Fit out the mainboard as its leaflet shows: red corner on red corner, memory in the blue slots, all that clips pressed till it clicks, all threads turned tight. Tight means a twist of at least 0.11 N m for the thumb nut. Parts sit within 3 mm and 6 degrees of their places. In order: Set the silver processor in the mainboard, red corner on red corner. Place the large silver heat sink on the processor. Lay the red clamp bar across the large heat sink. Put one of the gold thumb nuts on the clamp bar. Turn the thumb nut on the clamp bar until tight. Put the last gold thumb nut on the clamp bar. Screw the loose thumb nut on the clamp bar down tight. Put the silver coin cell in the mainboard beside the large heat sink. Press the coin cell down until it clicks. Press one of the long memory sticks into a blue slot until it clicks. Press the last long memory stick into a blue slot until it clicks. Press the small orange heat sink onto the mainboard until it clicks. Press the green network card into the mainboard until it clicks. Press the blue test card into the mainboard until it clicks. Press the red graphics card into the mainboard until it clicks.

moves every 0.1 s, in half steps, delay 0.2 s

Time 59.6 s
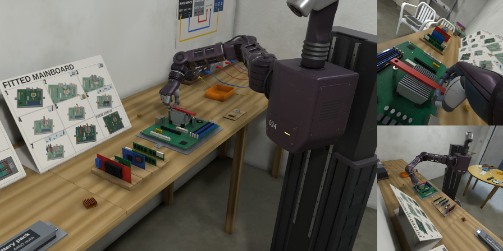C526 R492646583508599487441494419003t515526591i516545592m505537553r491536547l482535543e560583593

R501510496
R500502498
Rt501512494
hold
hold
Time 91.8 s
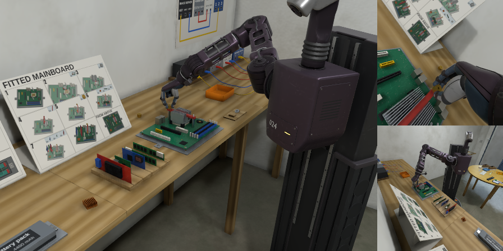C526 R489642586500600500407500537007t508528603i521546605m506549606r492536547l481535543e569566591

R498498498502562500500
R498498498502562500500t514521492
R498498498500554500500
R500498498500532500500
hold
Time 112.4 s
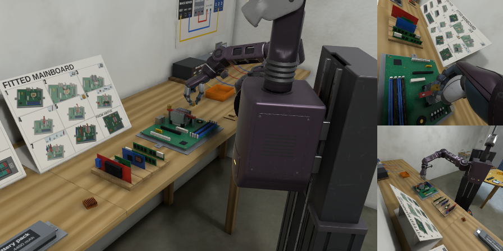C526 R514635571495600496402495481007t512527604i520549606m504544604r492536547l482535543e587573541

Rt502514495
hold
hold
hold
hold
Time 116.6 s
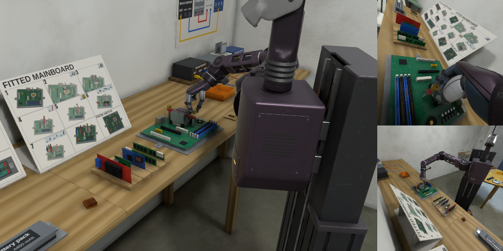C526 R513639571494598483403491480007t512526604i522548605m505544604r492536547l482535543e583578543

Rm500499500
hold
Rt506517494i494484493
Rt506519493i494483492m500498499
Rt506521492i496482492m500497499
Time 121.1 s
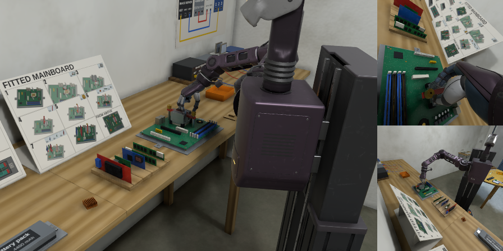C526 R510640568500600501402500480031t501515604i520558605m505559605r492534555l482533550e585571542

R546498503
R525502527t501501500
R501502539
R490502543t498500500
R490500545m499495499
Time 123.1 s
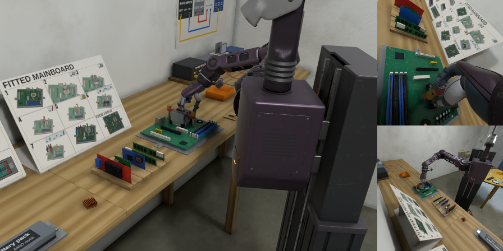C526 R511640567500600501402500479033t504513604i520558605m505559606r492534555l482533550e586572541

R539500518t503503500
R510502532t499500500
R491502539
R488500544m499497499
R490500543t499500500m499493498
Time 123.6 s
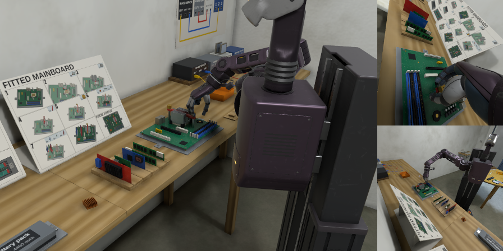C526 R517640568499600500402499479028t514520605i520558605m506563607r492534555l482533550e589573540

R487498538i498497500
R466500516i498494499m500499500
R449500488m500501500
R462498464i500499500
R489498451i500501500
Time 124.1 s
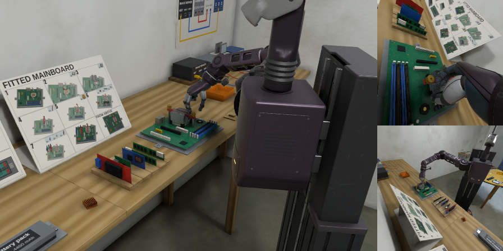C526 R512640576499600500402499479026t513520605i520558605m505558605r492534555l482533550e582575544

R508498445
R517500444
R536498460t512502501
R552498485t514508500
R539500518t504503499
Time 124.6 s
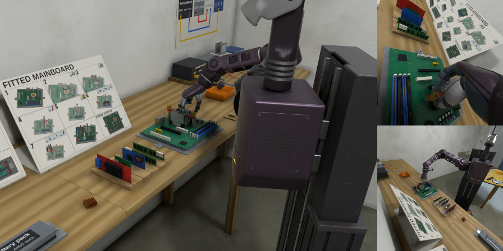C526 R511640565500600500402500479031t507515605i520559605m505559605r492534555l482533550e588571540

R512502535t500501500
R493502539t498500500
R488500543
R490500543t499500500m498493499
R486498540m499494499
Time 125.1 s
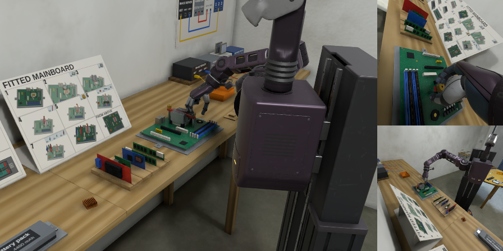C526 R516640571499600500402499479029t513520604i521561605m506563606r492534555l482533550e588574540

R466500516i499494499m500499500
R447498488i500497500
R462498464i500499500
R489498451
R510498447i500501500
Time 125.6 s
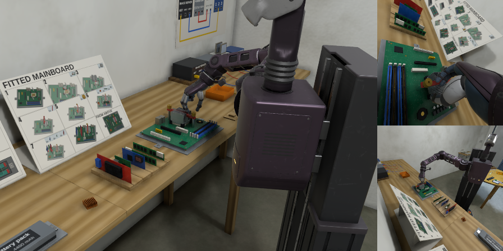C526 R509640575500600500402500479026t513520604i520558605m505558605r492534555l482533550e582575544

R517500444e523478484
R536500458t512501501
R552500483t515507501
R537500517t504503500
R512502535t500501500
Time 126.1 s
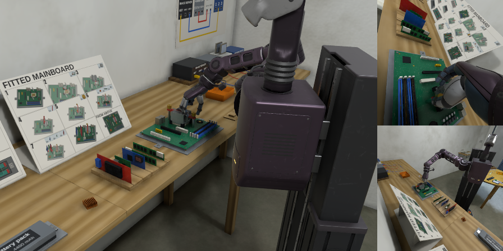C526 R514640564500600501402500479028t512518605i520559605m505558605r492534555l482533550e590571539

R493502539t498500500
R490500543
R490500545m498494499
R490500541i499497500m499495499
R493500525i498494500m500499500
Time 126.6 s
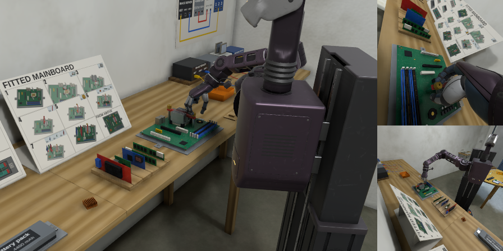C526 R516640572499600500402499479029t513520605i521563606m506560606r492534555l482533550e586575541

hold
Ri500499500
hold
hold
R472498489i500501500
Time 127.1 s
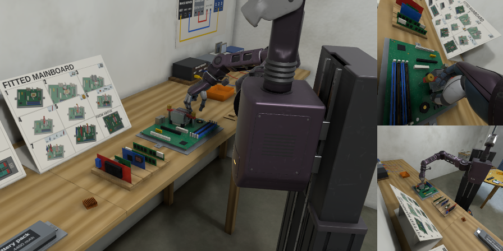C526 R515640577500600500402500479026t513520605i520558606m505558605r492534555l482533550e584576542

R450498476
R460498462
R488498453
R510498447
R517498444
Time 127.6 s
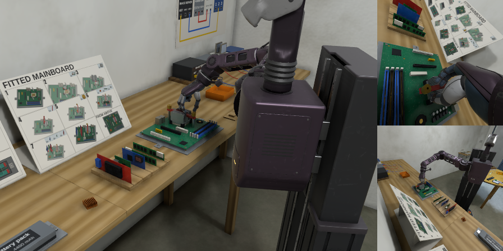C526 R509640571500600501402500480026t509520604i520559606m505558605r492534555l482533550e583574543

R536500460t512502501
R552500485t514507501
R539500518t504503500
R510500534t499501500
R491502539498500498500
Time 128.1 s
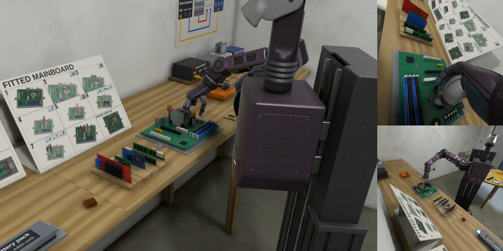C526 R518640566499600501402499479026t515520605i520559606m505558605r492534555l482533550e591572538

R490502543
R492502543
R487500538m499495498
R466500516i499493499m500499500
R449498488i500497499
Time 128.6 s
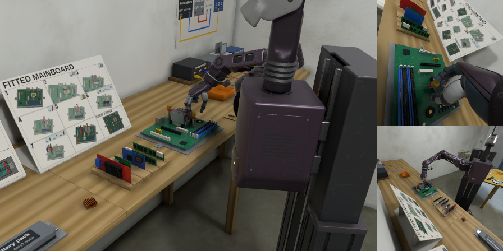C526 R516640575500600500402500479028t513520605i520563606m505559606r492534555l482533550e585576542

R462498464
R489498451i500501500
R508498447
R517500444
R536500460t512502500
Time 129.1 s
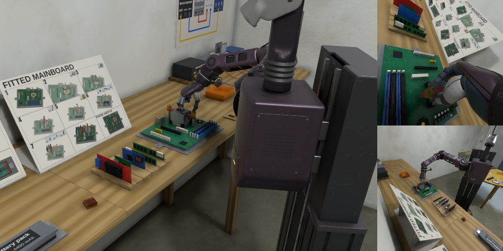C526 R509640570500600501402500480026t505519604i520558605m505559606r492534555l482533550e584574542

R552502485t515506500
R537502517t504502500
R512502535t499500500
R493500539
R490500543m499497499
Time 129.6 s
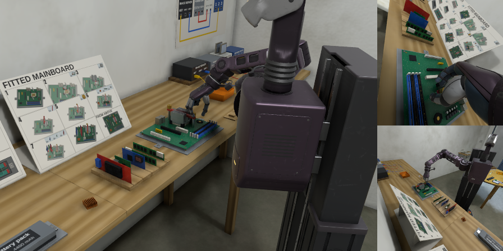C526 R517640567500600500402500479027t514520604i520559605m506561606r492534555l482533550e590574539

R490500543m498493498
R487500538m499494498
R466500516i499493499m500499499
R449498488i499497499m500501500
R462498464i500499500e487488506
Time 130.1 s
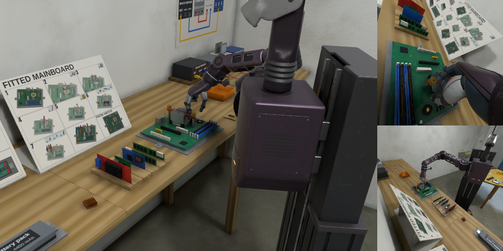C526 R513640576500600500402500479026t513520604i520559605m505557605r492534555l482533550e584577543

R489498451i500501500e509482494
R508498447e523480486
R517500444
R538500460t512502501
R557506488t513503501
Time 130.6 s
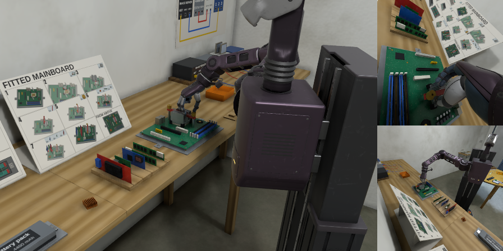C526 R510640568500600501402500480029t502517603i520559605m505559605r492534555l482533550e586572541

R541502520t504501500
R512500535t499500500
R491500539
R487500546
R491502549m498493499
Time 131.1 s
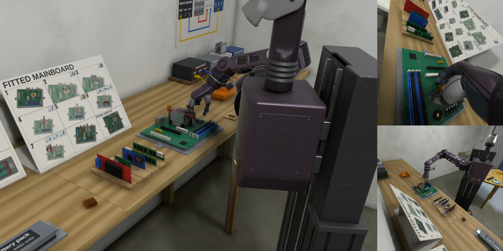C526 R518640568500600499402500479028t514520604i520559605m507563606r492534555l482533550e589574539

R488502543m499493499
R464506518i498497500m500498499
R443504489m500501500
R458498464
R489498449
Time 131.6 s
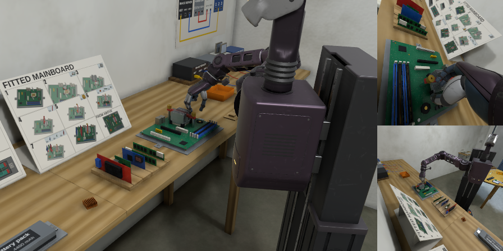C526 R510640576500600499402500479026t513520604i519559605m505558605r492534555l482533550e582576544

R510498445i501500500
R517498444
R538500460t512503501
R557506488t512503501
R541502520t503502500
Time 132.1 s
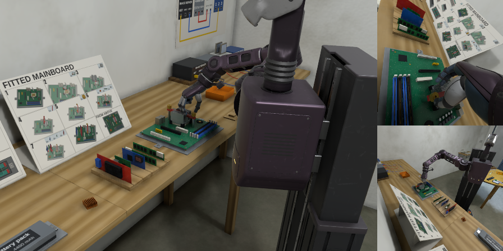C526 R511639565500600501402501479028t508518604i520558605m505559605r492534555l482533550e588572540

R514500535t499500500
R493500539
R488500544
R488500551m498493498
R488502543m499491498
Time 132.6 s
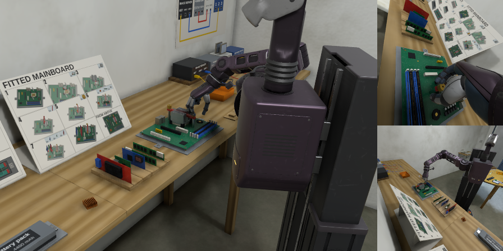C526 R517640570500600500402500479030t513520604i520558605m507566607r492534555l482533550e588576540

R480502519i497493500m500498500
R473500491
R481500470i499499500
R495502462m500501500
R504504470i500501500
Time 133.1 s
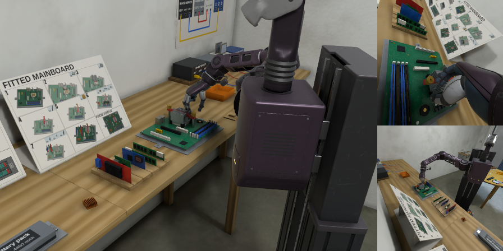C526 R513640575500600500402500479026t513520604i520558606m505558605r492534555l482533550e584576543

R503504482
hold
R498502498
hold
hold
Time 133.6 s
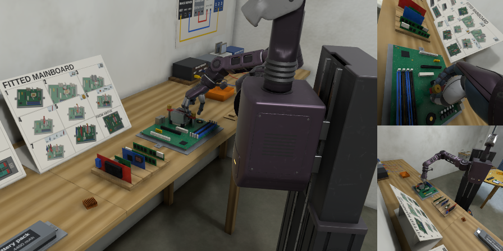C526 R513641570500600500402500480026t513520604i520559606m505559605r492534555l482533550e586575541

R498498498
hold
hold
hold
R498498498
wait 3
Rt500505500i500494500m500495500
hold
Rt500505500i500494500m500495500
Rt500504500i500494500m500495500
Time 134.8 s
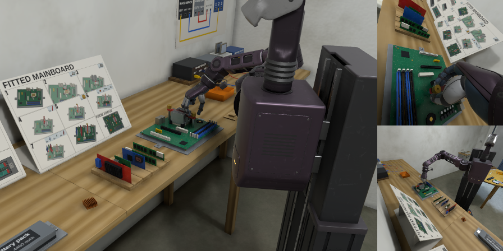C526 R513641570500600500402500479019t513523604i520554606m505555605r492534555l482533550e586575541

Rt500504500i500494500m500495500
Rt500499500i500494500m500495500
Ri500498500m500497500
Rt500510497i499495498m500497498l500500499
R500500498t501519494i498492496m499494496r500500497l500500498
